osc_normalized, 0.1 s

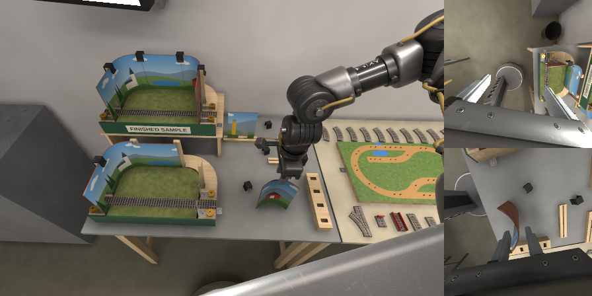R 409 -279 195, 0 0 -100, 96 -28 0, 30. L 331 401 498, 0 -1 -100, 82 -57 0, 110. Base. Head -14 52. Camera 123 -18 769, 60 -15 -79, -24 -97 0

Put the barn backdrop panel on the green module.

[-0.001, 0.000, -0.040, 0.000, 0.000, 0.000, 0.45, 0.000, 0.000, 0.000, 0.000, 0.000, 0.000, -1.00, 0.000, 0.000, 0.000, 0.000, 0.000]
